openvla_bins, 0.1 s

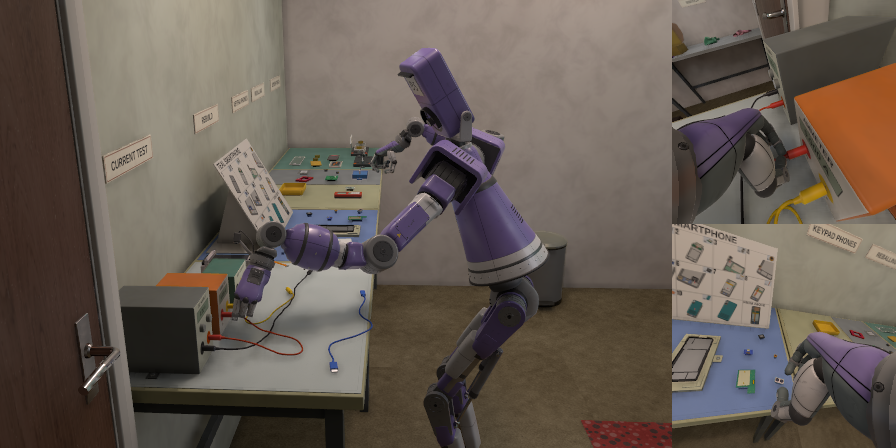R 180 -195 2542, -14 99 4, -85 -14 51, 12, tips 17 28 107, 17 66 108, 6 43 74, -10 40 66. L -249 233 1625, -32 86 39, 8 -39 92, 0, tips 14 -41 106, 19 -55 109, 7 -45 63, -10 -43 56. Base. Camera 1667, -2 -96 -29

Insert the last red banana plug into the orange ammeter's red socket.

128 128 128 128 128 128 30 128 128 128 128 128 128 128 128 128 128 128 128 130 128 128 128 128 128 6 127 137 131 127 120 131 128 128 130 128 128 129 128 128 128
